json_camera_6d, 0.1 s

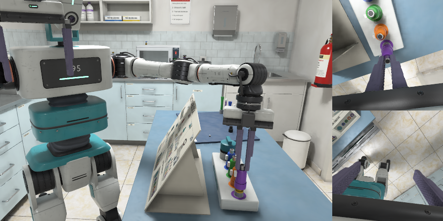R -311 -93 592, -1 95 30, -78 18 -59, 128. L 220 157 685, -4 98 18, 96 8 -26, 14. Base. Camera 495, 1 -95 -30
{"right": {"position": [-0.311, -0.093, 0.592], "rotation": [0.620, 0.238, -0.748, -0.785, 0.180, -0.593], "gripper": 0.128}, "left": {"position": [0.220, 0.157, 0.685], "rotation": [0.266, -0.162, 0.950, 0.963, 0.085, -0.255], "gripper": 0.014}, "base": [0.000, 0.000, 0.000]}

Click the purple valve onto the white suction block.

{"right": {"position": [-0.311, -0.093, 0.592], "rotation": [0.619, 0.238, -0.748, -0.785, 0.179, -0.593], "gripper": 0.128}, "left": {"position": [0.219, 0.163, 0.687], "rotation": [0.267, -0.163, 0.950, 0.963, 0.088, -0.255], "gripper": 0.000}, "base": [0.000, 0.000, 0.000]}
